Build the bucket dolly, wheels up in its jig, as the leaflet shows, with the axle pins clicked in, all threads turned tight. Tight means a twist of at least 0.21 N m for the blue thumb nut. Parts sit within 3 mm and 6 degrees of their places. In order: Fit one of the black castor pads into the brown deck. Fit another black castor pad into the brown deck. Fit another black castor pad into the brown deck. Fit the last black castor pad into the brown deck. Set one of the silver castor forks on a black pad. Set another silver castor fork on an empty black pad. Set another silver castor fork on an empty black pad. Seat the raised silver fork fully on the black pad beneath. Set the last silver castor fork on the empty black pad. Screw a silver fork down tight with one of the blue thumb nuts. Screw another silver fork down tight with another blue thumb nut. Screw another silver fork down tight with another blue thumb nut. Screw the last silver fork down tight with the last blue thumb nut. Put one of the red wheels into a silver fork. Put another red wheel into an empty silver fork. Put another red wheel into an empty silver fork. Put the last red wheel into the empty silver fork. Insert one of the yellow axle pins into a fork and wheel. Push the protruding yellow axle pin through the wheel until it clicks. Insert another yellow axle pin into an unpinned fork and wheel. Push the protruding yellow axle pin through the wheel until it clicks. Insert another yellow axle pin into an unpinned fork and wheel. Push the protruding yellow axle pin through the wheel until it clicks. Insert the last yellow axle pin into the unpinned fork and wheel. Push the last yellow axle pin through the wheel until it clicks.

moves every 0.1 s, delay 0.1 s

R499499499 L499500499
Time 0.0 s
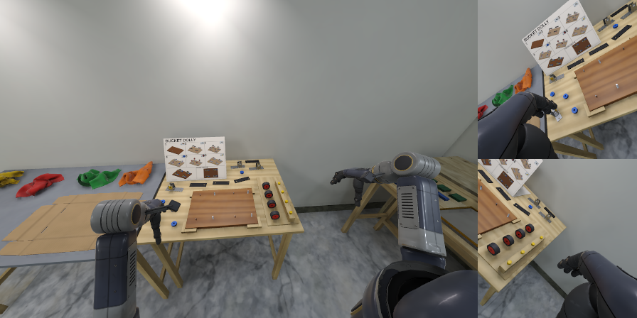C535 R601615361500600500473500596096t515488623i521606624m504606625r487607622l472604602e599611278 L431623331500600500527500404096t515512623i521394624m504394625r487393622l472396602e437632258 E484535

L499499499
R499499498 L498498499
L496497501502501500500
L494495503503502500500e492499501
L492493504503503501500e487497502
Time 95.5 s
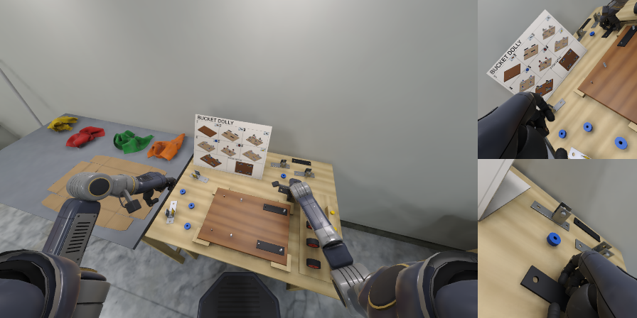C549 R565690359500600501535499594018t517522607i517566608m506544574r490540566l478539559e572630256 L428635324500600500443500418027t516482606i516424608m506456574r490460566l479461559e396615236 E500549

Ri500499499m500500498r500500498l501500498
Rt500507499i500499499m500500497r500500497
Rt501505499i501496499m500500497l500500497
Ri501494498m500500497r500501498
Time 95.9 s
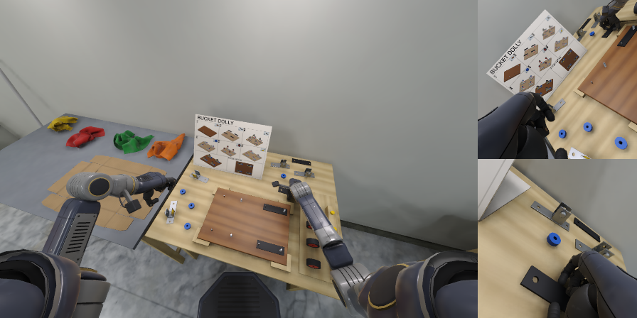C549 R565690359500600501535499594016t517524607i517567608m506544571r490540564l479539558e572630256 L428635324500600500443500418027t516482606i516424608m506456574r490460566l479461559e396616236 E500549

Rt500505498i501493497m500500497r500501498l500501498
R501497499i501492497r500501498l500501498
R501490499t500506498m500500498r499501498
R499483498500497500500e505499499
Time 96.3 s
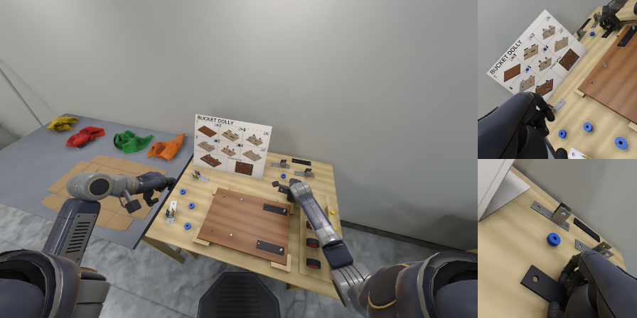C549 R565689358500600501535499594016t517525607i517567608m506544568r490541561l478540555e572630256 L428635324500600500443500418027t516482606i516424608m506456574r490460566l479461559e396616236 E500549

R496479496500493500500t500508497i501491496m500500498r500500498l500500499e506499496
R492478494500488501500t501509496i502489496r500500498l500500498
R487478491500484501500
R485480490500482501500t500511495i502488495m500501498r500501498
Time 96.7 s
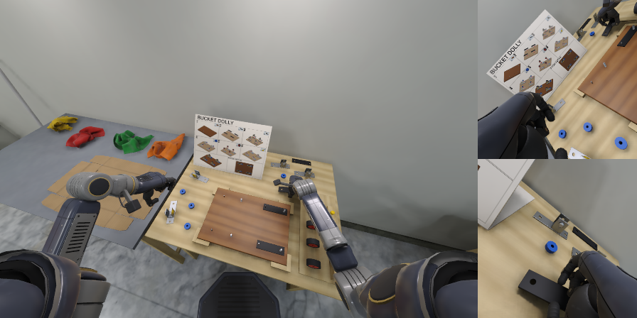C549 R563680357500600501522499598015t517525607i517567608m506544566r490542559l478541553e574630253 L428634324500600500443500418027t516482606i516424608m506456574r490460566l479461559e396615236 E500549

R484483489500482501500
R483487489500482501500t500512495i502487494m500501498l501501499
R482490488500481501500e507498495
R482493487500481500500m500500499r500501499l500501499e509497496
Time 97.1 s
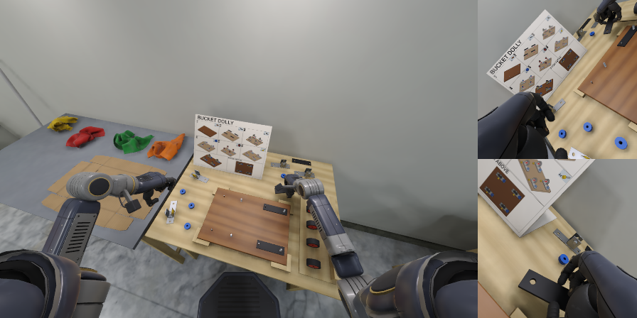C549 R555674352499600501494499600016t517525607i517567608m506545564r490542557l478541552e575630250 L428635324500600500443500418027t516482606i516424608m506456574r490460566l479461559e396615236 E500549

R483494487500482500500
R483495488500482501500
R483496488499482501500
R483497488499482501500
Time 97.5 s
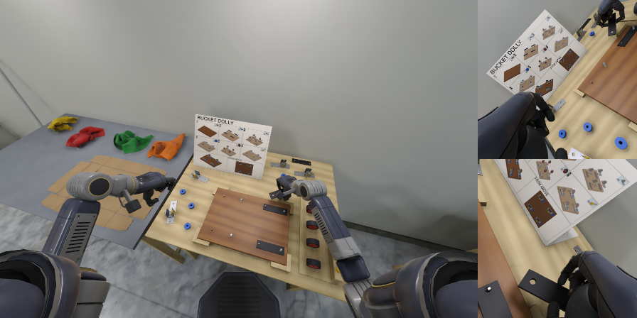C549 R547671347498600500466499594016t517525607i517567608m506545563r490543557l478542551e579629249 L428635324500600500443500418027t516482606i516424608m506456574r490460566l479461559e396615236 E500549

R483498488500481501500
R483498489500481501500
R484498489499482501500
R484499488499482501500
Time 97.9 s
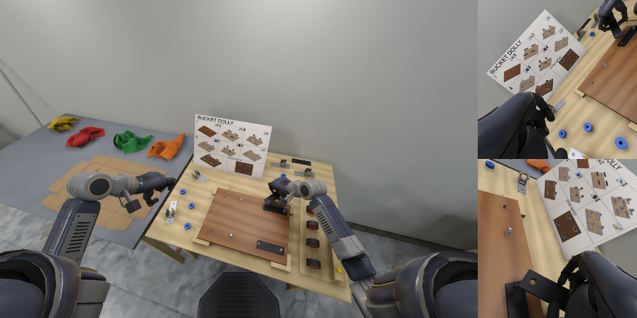C549 R540671343498600499441499581016t517525607i517567608m506545563r490543557l478542551e583627251 L428635324500600500443500418027t516482606i516424608m506456574r490460566l479461559e396615236 E500549

R484499488500482501500
R483499489500482501500
R484499489500481500500e511492515
R484499489499481500500e510491516
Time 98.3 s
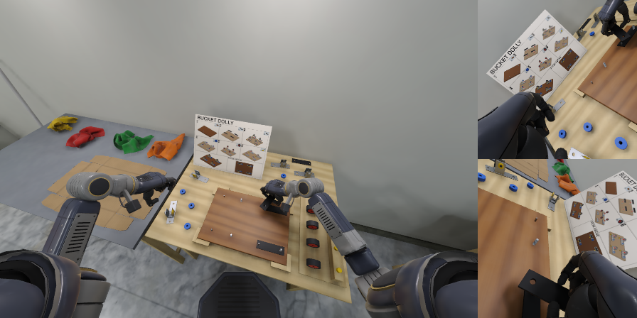C549 R532670338497600498421499562016t517525607i517567608m506545563r490543557l478542551e587624255 L428635324500600500443500418027t516482606i516424608m506456574r490460566l479461559e396616236 E500549

R484499489499482501500e506493516
R484499490500482501500e504494516
R484500489500482500500
R484499489500482500500
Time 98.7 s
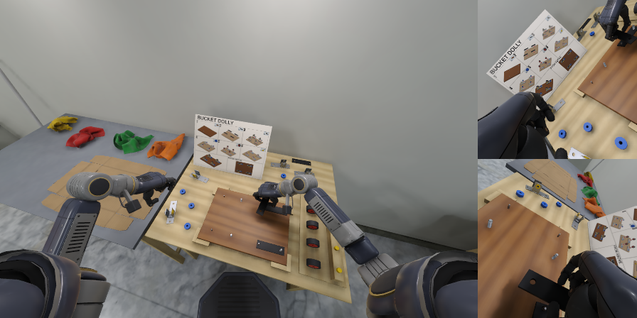C549 R525670333498600497407499537016t517525607i517567608m506545563r490543557l478542551e589621262 L428635324500600500443500418027t516482606i516424608m506456574r490460566l479461559e396615236 E500549

R484499489499482501500
R485500489499482501500
R485500489499481500500
R484499489500481500500
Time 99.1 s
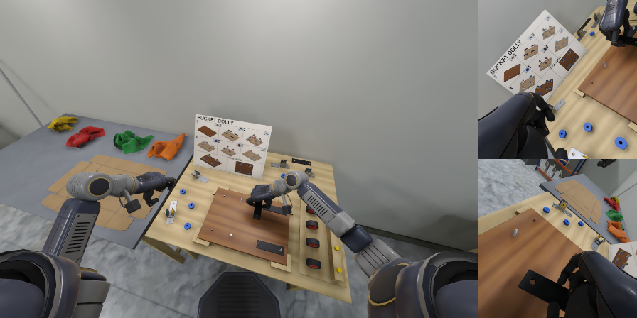C549 R518670329499600495400499510016t517525607i517567608m506545563r490543557l478542551e589619270 L428635324500600500443500418027t516482606i516424608m506456574r490460566l479461559e396615236 E500549

R483499489500482500500t499513494m500500499r500500499
R484499489500482500500
R484500489499482500500
R484500489499482500500e491491523
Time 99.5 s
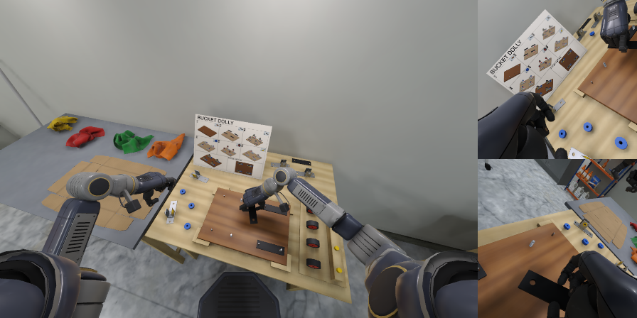C549 R511670324501600495402500481016t516525607i517567609m506545562r490543556l478542551e585616279 L428635324500600500443500418027t516482606i516424608m506456574r490460566l479461559e396615236 E500549

R484499488500482500500
R483499488500482500500
R482500488499482500500
R483500488500482500500
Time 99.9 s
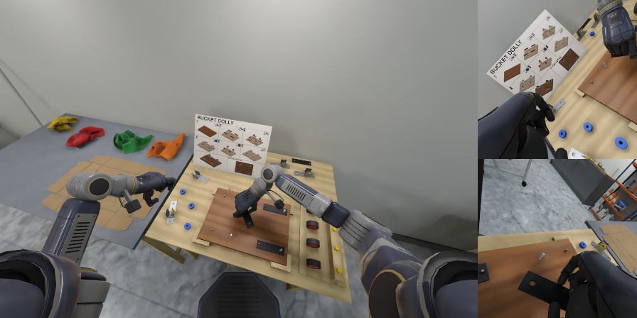C549 R503670319503600494411500455016t516525607i517567609m506545562r490543556l478542551e579613288 L428635324500600500443500418027t516482606i516424608m506456574r490460566l479461559e396615236 E500549

R483500487500481500500
R482500487500481500500 L501499499
R482500488500482500500
R482501487499482500500
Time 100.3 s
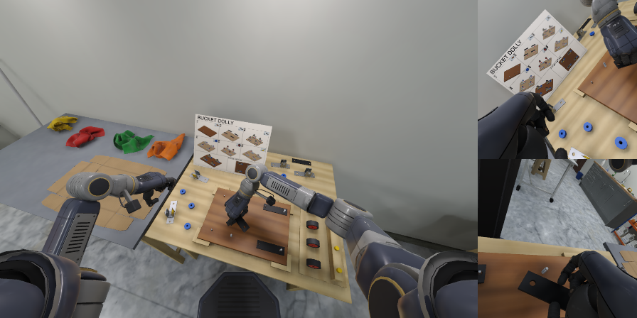C549 R495670314505600495427500431016t516525607i517567609m506545562r490543556l478542551e570611296 L428634324500600500443500418027t516482606i516424608m506456574r490460566l479461559e396615236 E500549

R481502487500482500500e473491517
R480502486500482500500
R480504486500482500500
R481507486500483500500
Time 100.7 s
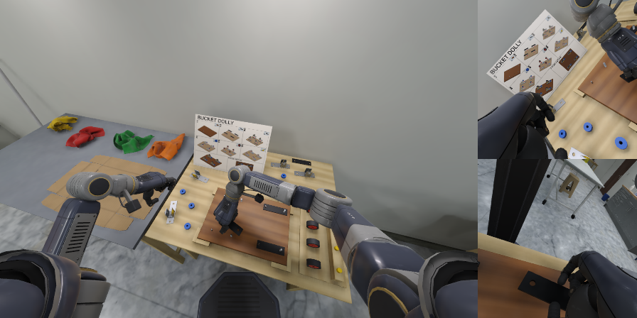C549 R486672309506600496449500414016t516525607i517567609m506545562r490543556l478542551e558607302 L428634324500600500443500418027t516482606i516424608m506456574r490460566l479461559e396615236 E500549

R484510488500484500500
R489511491500487500500
R495511495500490500500
R499508498501494500500
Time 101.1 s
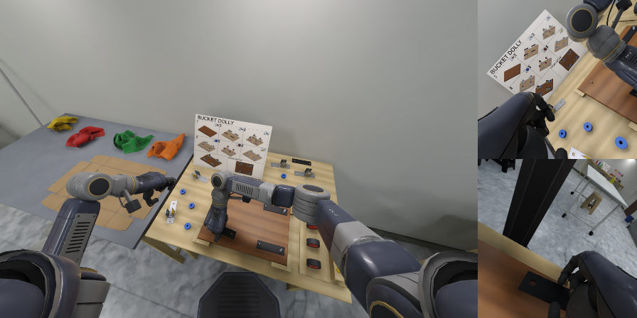C549 R480676305508600497470499405016t516525607i517567609m506545562r490543556l478542551e547606303 L428634324500600500443500418027t516482606i516424608m506456574r490460566l479461559e396615236 E500549

R501504499
hold
hold
hold
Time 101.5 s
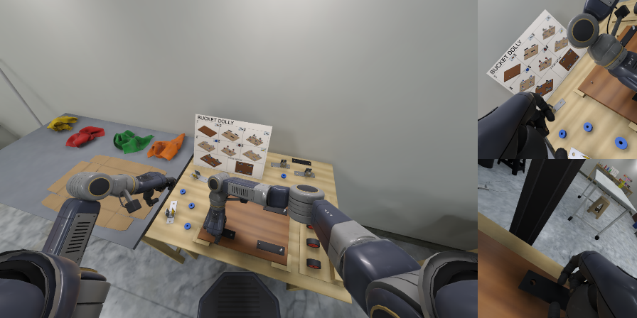C549 R480678305508600498473500404016t516525607i517567609m506545562r490543556l478542551e546606303 L428634324500600500443500418027t516482606i516424608m506456574r490460566l479461559e396615236 E500549

R500499499498500496500
R499500500497500492500
R499500500497501490500
R499500500497501491500
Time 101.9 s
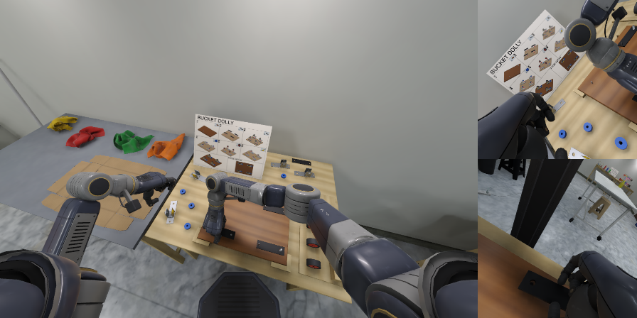C549 R480678305516599495473499404016t516525607i517567609m506545562r490543556l478542551e539604303 L428634324500600500443500418027t516482606i516424608m506456574r490460566l479461559e396615236 E500549

R500500499498500495500
R501501499
R502503500
R502504499500500500500
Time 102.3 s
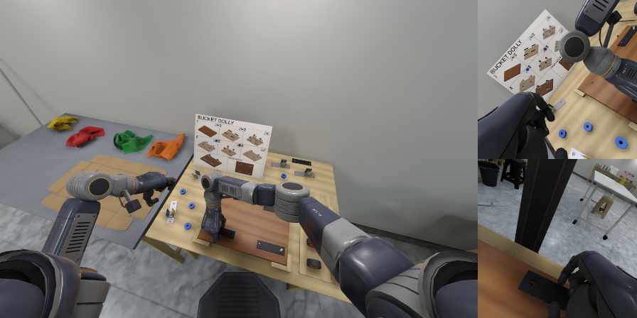C549 R480679305522597492472499404016t516525607i517567609m506545562r490543556l478542551e535604303 L428634324500600500443500418027t516482606i516424608m506456574r490460566l479461559e396615236 E500549

R501505499
R500506499
R501507499
R501507499
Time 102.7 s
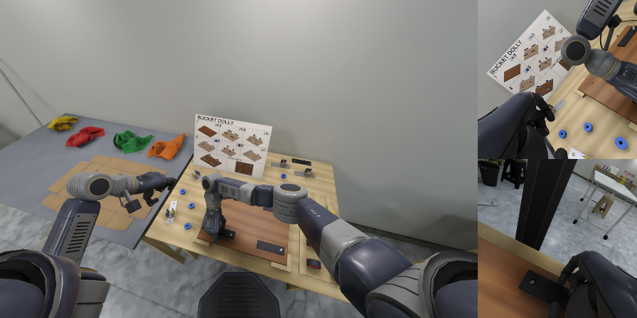C549 R480681305523597492472499404016t516525607i517567609m506545562r490543556l478542551e533604302 L428634324500600500443500418027t516482606i516424608m506456574r490460566l479461559e396615236 E500549

R501507499
R501506499
R501505499
R500503499
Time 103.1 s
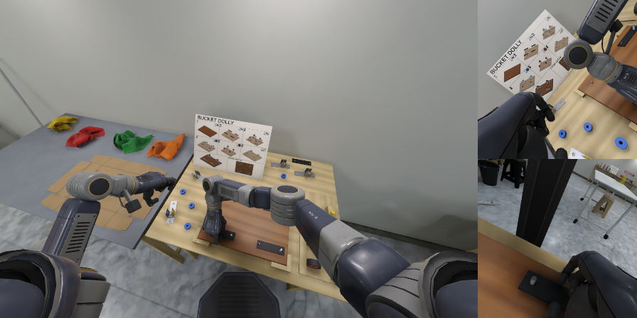C549 R480684305522597492472499404016t516525607i517567609m506545562r490543556l478542551e532605301 L428634324500600500443500418027t516482606i516424608m506456574r490460566l479461559e396615236 E500549

hold
R501500499
hold
hold
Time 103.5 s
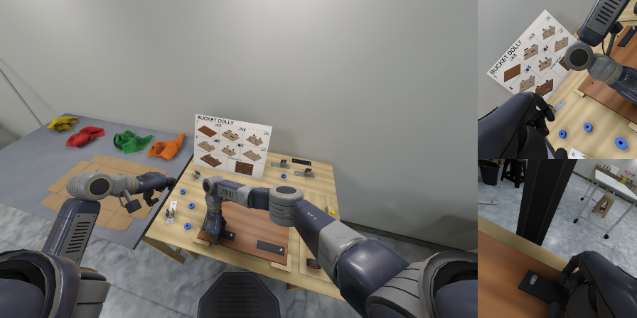C549 R480685305522597492472499404016t516525607i517567609m506545562r490543556l478542551e531605301 L428634324500600500443500418027t516482606i516424608m506456574r490460566l479461559e396615236 E500549

Rt500506497i501493497
Rt500500501i500499500
Rt500498500i500501500
Rt500497500i500503500
Rt499496500i499505500
Rt499494500i499508500m500499503r500499502l500499501
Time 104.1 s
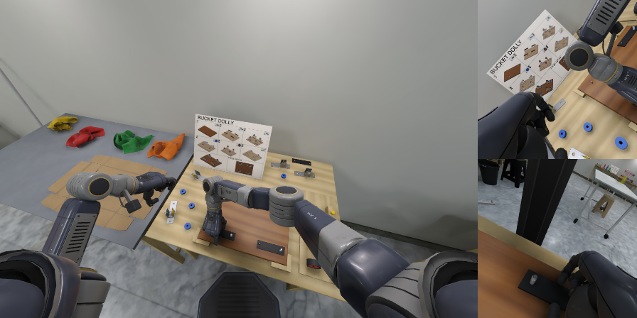C549 R480685305522597492472499404020t516522607i517570609m506545562r490543556l478542551e531605301 L428634324500600500443500418027t516482606i516424608m506456574r490460566l479461559e396615236 E500549

Rt500496499i499506499m500499507r500500504l501498505 L501499499
Rm500499508r500499504l500499503
Rm500500506r500497504l501498503
Rm500500505r500498504l501498503
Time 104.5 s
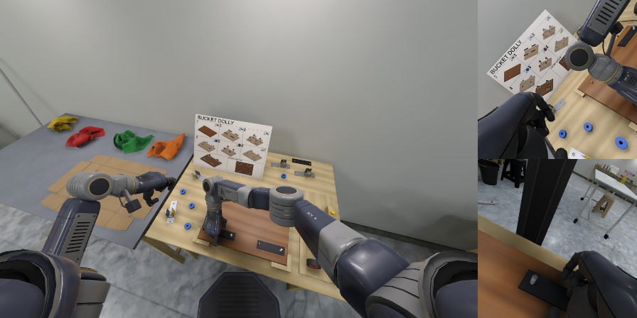C549 R480685305522597492472499404026t516518606i516576608m506543571r490541561l478540555e531605301 L428634324500600500443500418027t516482606i516424608m506456574r490460566l479461559e396615236 E500549

R501496499r500499505
R501490499
R501482499m500500501l500500501e509493508
R501474499
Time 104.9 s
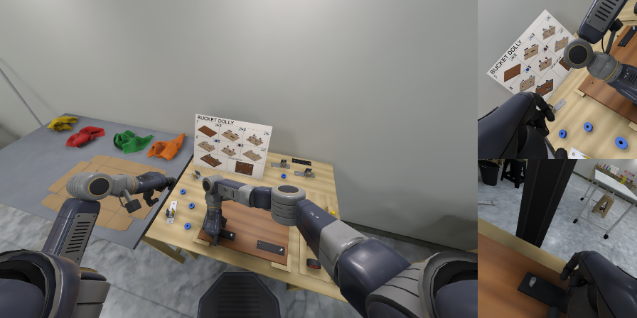C549 R480681305522597492472499404026t516518606i516576608m506543574r490540565l479538558e534604302 L428634324500600500443500418027t516482606i516424608m506456574r490460566l479461559e396615236 E500549

R501469499l500501501
R501465499
R501468499l500501501
R501475500
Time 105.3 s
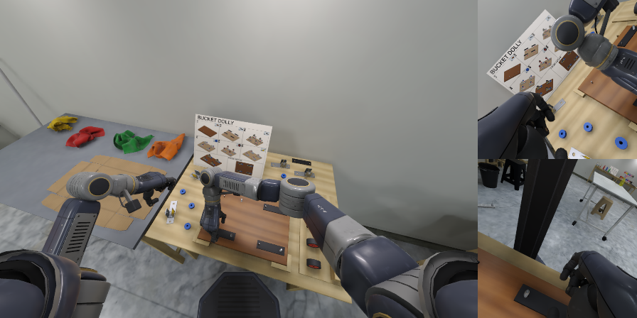C549 R480667305522597493472499404026t516518606i516576608m506543574r490540566l479539559e540601306 L428634324500600500443500418027t516482606i516424608m506456574r490460566l479461559e396615236 E500549

R501485499
hold
R501498499
R501499499
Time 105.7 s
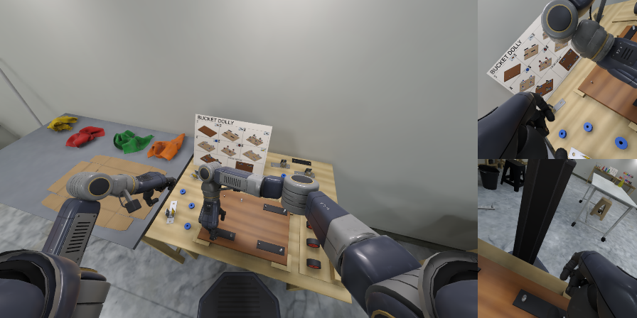C549 R480663305522597492472499404026t516518606i516576608m506543574r490540566l479539559e541600307 L428634324500600500443500418027t516482606i516424608m506456574r490460566l479461559e396615236 E500549

hold
Rt504502502i500503501m500500501
Rt528516504i500518507m499499515r500499505l500500501
Rt546536497i502539506m497529545r498509535l499500516
Rt546554482i508555492m497581543r494551554l493522540
Rt522561469i508543485m499601512r493595530l483565536
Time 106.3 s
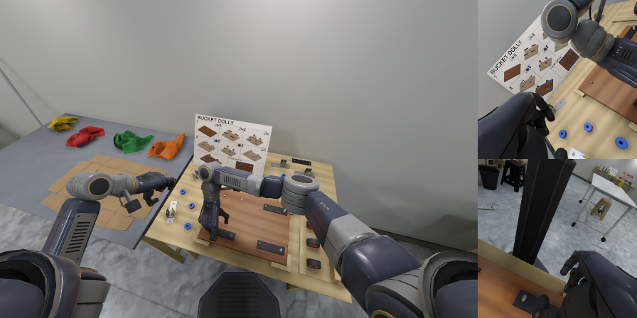C549 R480663305522597492472499404025t555541609i517607616m504556610r490542590l478538570e541600307 L428634324500600500443500418027t516482606i516424608m506456574r490460566l479461559e396615236 E500549

Rt495552469i508523487m501574485r495587499l482579508
Rt485532481i504508493m501531482r498548482l487554489
Rt491512492i503501499m501507495r500513491l496519488
Rt495498506i502493507m500475515r501493505l499501499
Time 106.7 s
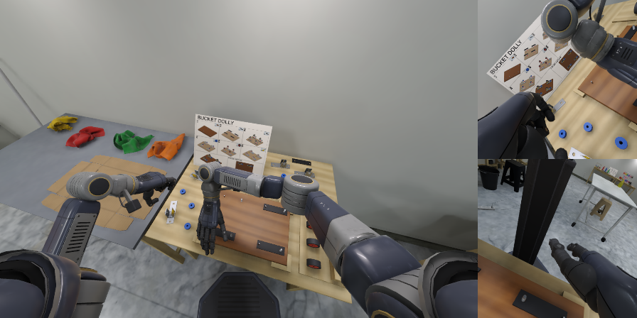C549 R480663305522597492472499404027t561602574i526641600m504648607r483637605l460617592e540600307 L428634324500600500443500418027t516482606i516424608m506456574r490460566l479461559e396615236 E500549

Rt492489514i502482515m500420513r503450517l502480511
Rt484483517i502477517m501398472r506408492l512437506
Rt478483512i502483511m501427444r506416451l518424473
Rt483487506i501490505m501473451r505456440l513448452
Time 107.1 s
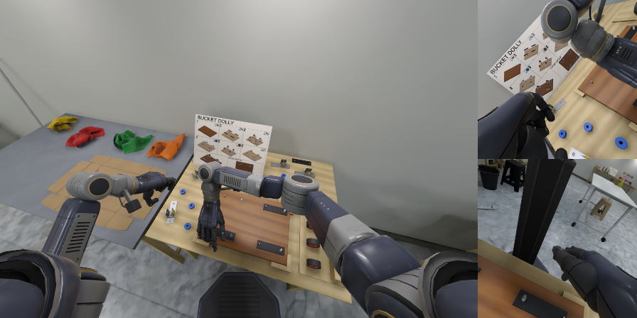C549 R480663305522597492472499404000t547589591i529620616m505550602r487560611l468570603e540600307 L428634324500600500443500418027t516482606i516424608m506456574r490460566l479461559e396615236 E500549

Rt490493502i500492504m500497480l508484463
Rt497497501m500500493r500501488l502500484
Rt499498501m500501495l501501495
Rm500501496 B503499500
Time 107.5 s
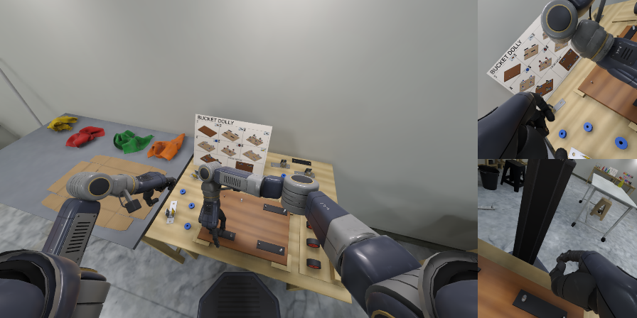C549 R480663305522597492472499404000t533580594i529611621m505540567r490538560l478537556e541600307 L428634324500600500443500418027t516482606i516424608m506456574r490460566l479461559e396615236 E500549

Rt500499500r500500499 B513497501
B526494501
B537491502
B544489502
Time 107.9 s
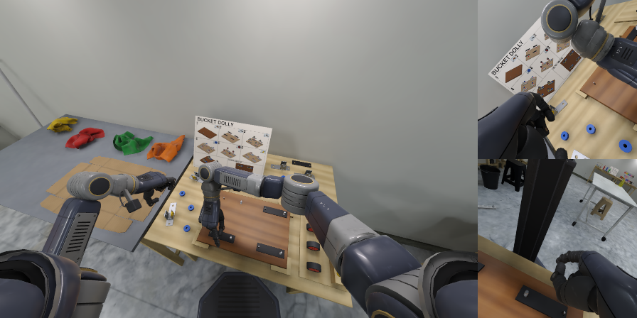C549 R480663306522597493472499404000t533578594i529610622m505540564r490538559l478537555e542600312 L428634325500600501443501418027t516482606i516424608m506456574r490460566l479461559e397616241 E500549

B545489502
B541490502
B532492502
B520495501
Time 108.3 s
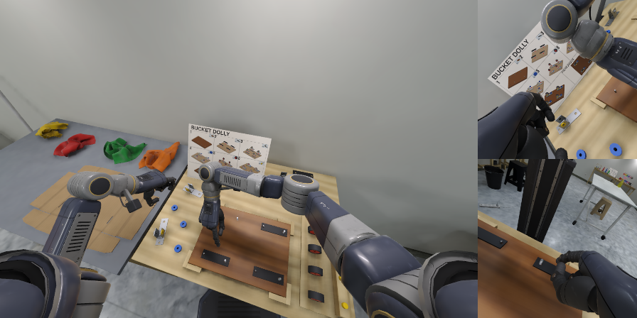C549 R480664304522597492472498404000t533578594i529610622m505540564r490538559l478537555e540600306 L428635323500600500443500418027t516482606i516424608m506456574r490460566l479461559e396615235 E500549

hold
hold
hold
hold
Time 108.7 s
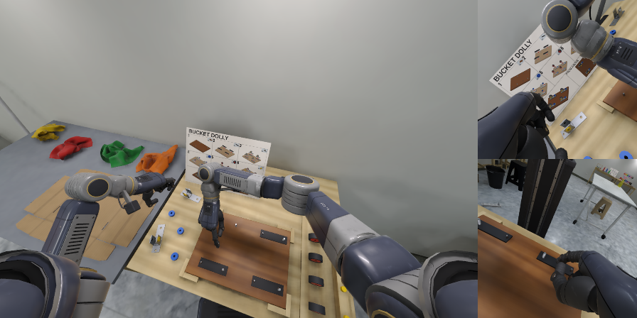C549 R480663304522597492472499404000t533578594i529610622m505540564r490538559l478537555e541600307 L428634323500600500443500418027t516482606i516424608m506456574r490460566l479461559e396616235 E500549

hold
hold
hold
hold
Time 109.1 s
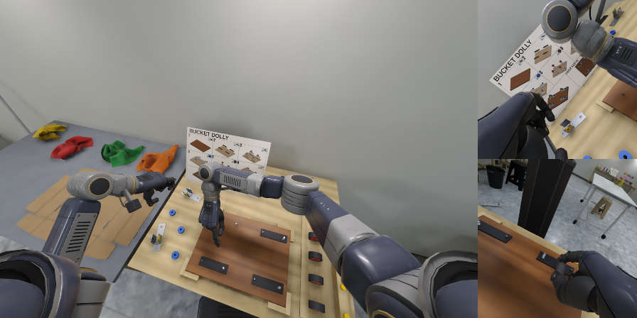C549 R480664305522597492472498404000t533578594i529610622m505540564r490538559l478537555e540600306 L428635324500600500443500418027t516482606i516424608m506456574r490460566l479461559e396615235 E500549

hold
hold
R507500502500502500500
R514500506501505500500
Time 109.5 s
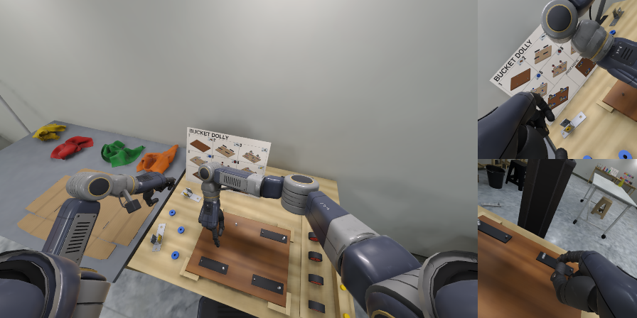C549 R480663305522597492472499404000t533578594i529610622m505540564r490538559l478537555e542600307 L428634324500600500443500418027t516482606i516424608m506456574r490460566l479461559e396615236 E500549

R522501509501509501500
R529502511502513501500
R534502514502516501500
R536501515502517501500e542506491
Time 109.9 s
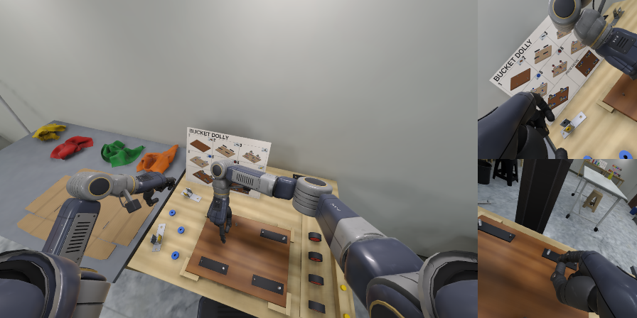C549 R490664310520598491457500410000t533578594i529610622m505540564r490538559l478537555e557604304 L428634324500600500443500418027t516482606i516424608m506456574r490460566l479461559e396615236 E500549

R536501515503518500500e540505489
R535502515503518500500e537506486
R534502515502518500500e534505484
R533502514502519500500
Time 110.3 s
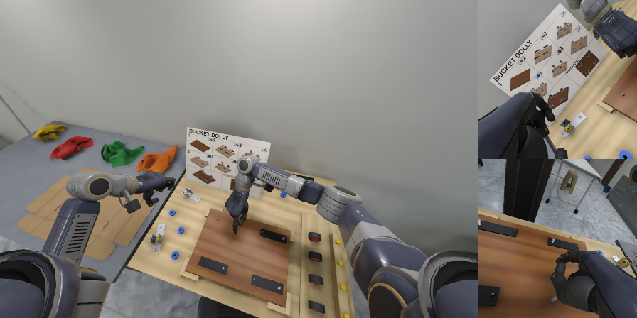C549 R505665317516598490434503425000t533578594i529610622m505540564r490538559l478537555e574606298 L428634324500600500443500418027t516482606i516424608m506456574r490460566l479461559e396615236 E500549

R532502513503518499500
R531502513503518499500
R531501513502518499500
R530501512502518499500
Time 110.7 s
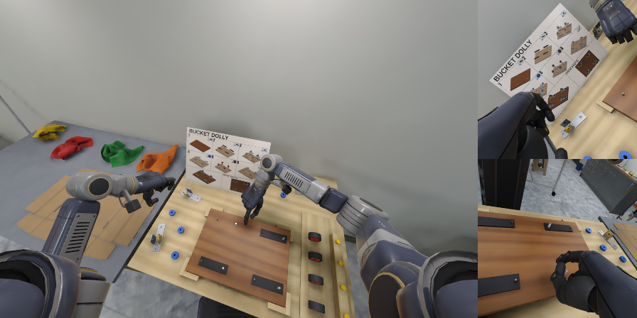C549 R519666323514598489416506447000t533578594i529610622m505540564r490538559l478537555e585609289 L428634324500600500443500418027t516482606i516424608m506456574r490460566l479461559e396615236 E500549

R529502513503519499500
R529501513503519499500e517501483
R529501512502518498500
R528501512502518498500
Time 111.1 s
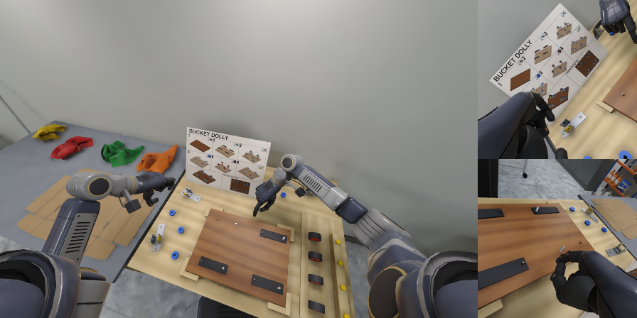C549 R532667329512599489404509473000t533578594i529610622m505540564r490538559l478537555e592610281 L428634324500600500443500418027t516482606i516424608m506456574r490460566l479461559e396615236 E500549

R527502512502518498500
R528502512502518498500
R528501512502518498500
R528501512502518498500e509500487
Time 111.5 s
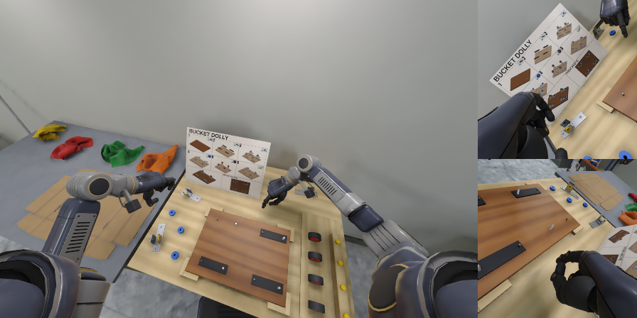C549 R544668335512599488401512501000t533578594i529610622m505540564r490538559l478537555e596611274 L428634324500600500443500418027t516482606i516424608m506456574r490460566l479461559e396615236 E500549

R528501512502518498500e508499489
R529502512502519497500e506500490
R528502512501519497500e505500491
R528501512501518498500
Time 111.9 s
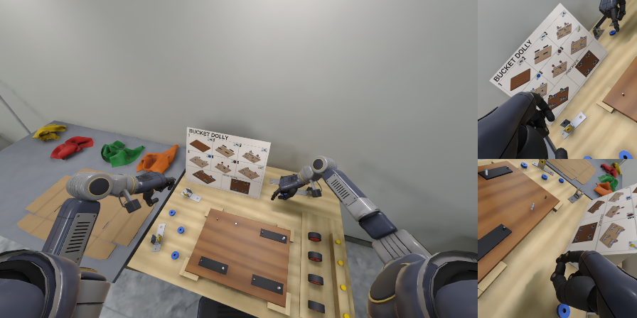C549 R556669341512598487406515529000t533578594i529610622m505540564r490538559l478537555e599611270 L428634324500600500443500418027t516482606i516424608m506456574r490460566l479461559e396615236 E500549

R529501513501518498500
R529502513501518497500
R529501513501518497500
R530501513500519497500
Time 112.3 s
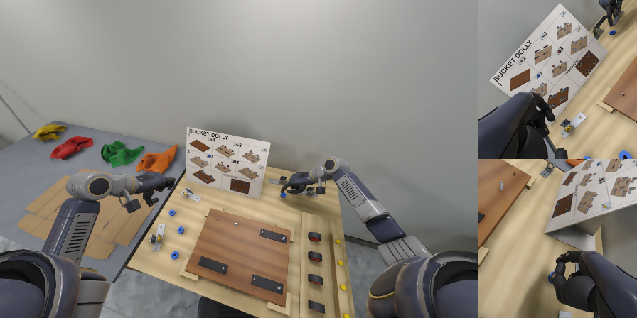C549 R569669347511598484418518554000t533578594i529610622m505540564r490538559l478537555e600611267 L428634324500600500443500418027t516482606i516424608m506456574r490460566l479461559e396615236 E500549

R530502513500519497500
R531502514500518497500e504493504
R532502514500518497500e505492506
R533502515500518497500
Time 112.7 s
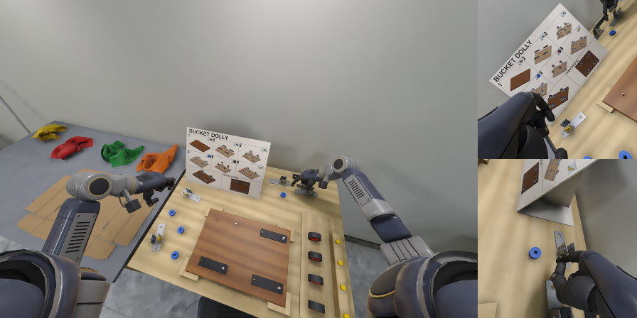C549 R583671353510598481437521575000t533578594i529610622m505540564r490538559l478537555e601609269 L428634324500600500443500418027t516482606i516424608m506456574r490460566l479461559e396615236 E500549

R534502516500518497500
R535502516500518497500
R534503515499517497500
R532505513499515498500
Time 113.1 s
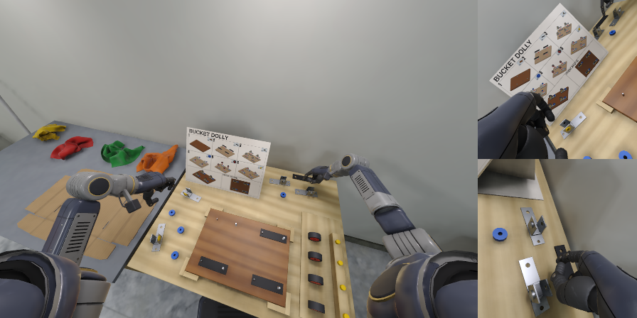C549 R598672360508597477461524589000t533578594i529610622m505540564r490538559l478537555e602606274 L428634324500600500443500418027t516482606i516424608m506456574r490460566l479461559e396615236 E500549

R524507510500511498500
R515508506500508498500
R507504503500504499500
hold
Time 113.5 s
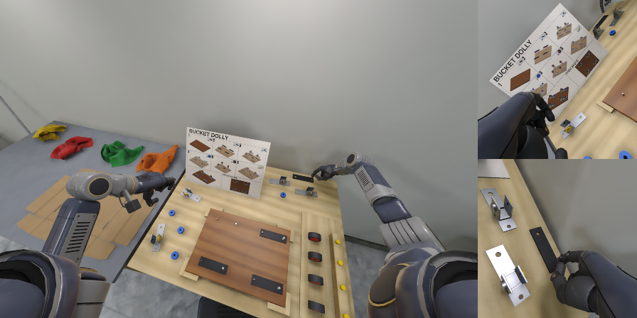C549 R607675364506597475476526594000t533578594i529610622m505540564r490538559l478537555e600604278 L428634324500600500443500418027t516482606i516424608m506456574r490460566l479461559e396615236 E500549

hold
hold
hold
hold
R501504499
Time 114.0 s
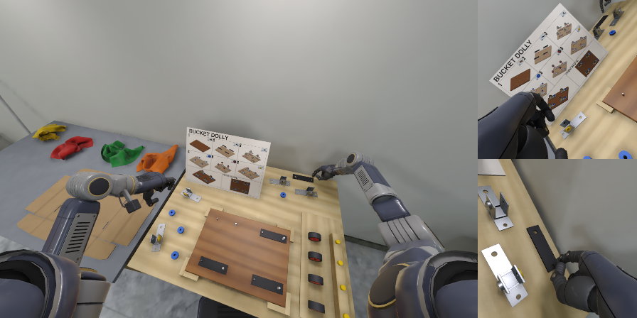C549 R607675364506597475476526594000t533578594i529610622m505540564r490538559l478537555e600604278 L428634324500600500443500418027t516482606i516424608m506456574r490460566l479461559e396615236 E500549

R502508498
R502510498
R502510498
R501510499
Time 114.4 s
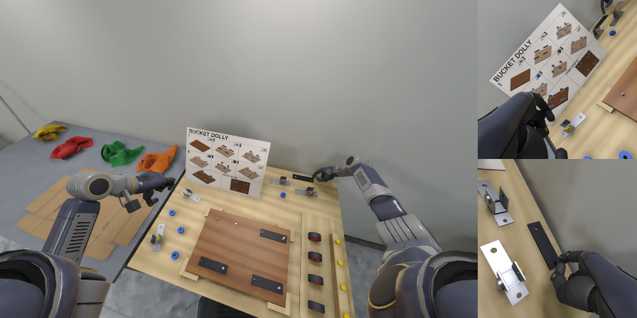C549 R608679364506597475476526594000t533578594i529610622m505540564r490538559l478537555e599605279 L428634324500600500443500418027t516482606i516424608m506456574r490460566l479461559e396615236 E500549

R500509499
R499507499
R500504499
R500504498i500501499
